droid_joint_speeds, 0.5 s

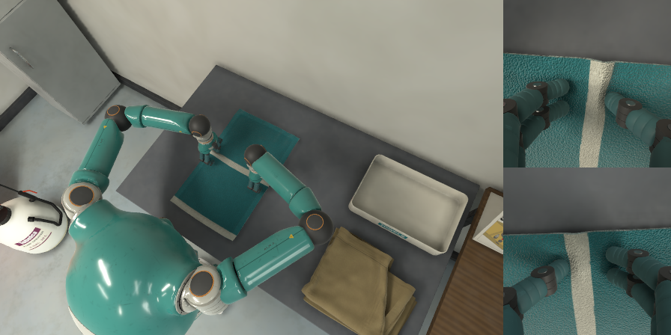R joints 107 59 -82 107 90 -80 -107, 485 -127 19, 0 -1 -100, -100 1 0, 36, tips 0 -27 145, 12 26 146, -12 27 146. L joints 96 51 -66 104 -97 92 73, 486 98 19, 0 1 -100, 100 -1 0, 34, tips 0 26 146, 12 -25 146, -12 -25 146. Torso joints 391. Base. Camera 164 -422 1170, 28 28 -92, 53 -84 -10

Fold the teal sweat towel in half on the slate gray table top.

[0.00, 0.00, 0.00, 0.00, 0.00, 0.00, 0.00, 0.85, 0.000, 0.018, 0.001, 0.000, -0.012, 0.000, 0.000, -0.011, 0.001, 0.00, 0.00, 0.00, 0.00, 0.00, 0.00, 0.00, 0.88, 0.000, -0.017, 0.000, 0.000, 0.012, -0.001, 0.000, 0.012, -0.001, 0.000, 0.000, 0.000, 0.000]
